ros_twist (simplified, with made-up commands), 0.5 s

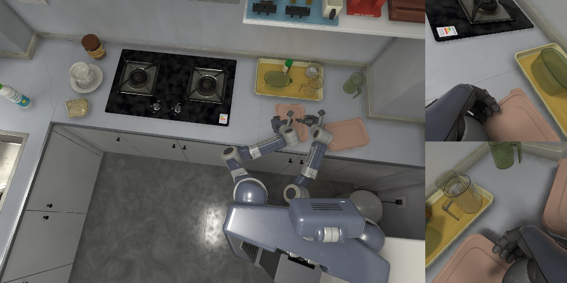R 606 44 113, 28 72 -64, 64 -64 -43, 53, tips 15 13 124, 21 81 125, 4 81 126, -9 77 121, -21 79 108. L 571 133 111, 68 -35 -64, -5 -90 44, 54, tips 15 -13 124, 21 -81 125, 4 -81 125, -8 -76 120, -22 -79 109. Base. Camera -53 281 1422, 27 13 -95, 35 -94 -3

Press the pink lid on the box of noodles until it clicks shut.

right_twist: {linear: {x: 0.000, y: 0.001, z: 0.016}, angular: {x: 0.00, y: 0.00, z: 0.00}}
right_gripper: {position: 0.062}
right_thumb: {thumb_x: 0.000, thumb_y: -0.010, thumb_z: 0.000}
right_index: {index_x: 0.000, index_y: 0.009, index_z: 0.000}
right_middle: {middle_x: 0.000, middle_y: 0.008, middle_z: -0.002}
right_ring: {ring_x: -0.005, ring_y: 0.017, ring_z: 0.000}
right_little: {little_x: -0.011, little_y: 0.015, little_z: -0.001}
left_twist: {linear: {x: 0.001, y: -0.001, z: 0.018}, angular: {x: 0.00, y: 0.00, z: 0.00}}
left_gripper: {position: 0.062}
left_thumb: {thumb_x: 0.000, thumb_y: 0.010, thumb_z: 0.000}
left_index: {index_x: 0.000, index_y: -0.008, index_z: 0.000}
left_middle: {middle_x: 0.000, middle_y: -0.008, middle_z: 0.000}
left_ring: {ring_x: -0.002, ring_y: -0.020, ring_z: 0.000}
left_little: {little_x: 0.005, little_y: -0.002, little_z: 0.002}
cmd_vel: {linear: {x: 0.000, y: 0.000}, angular: {z: 0.000}}
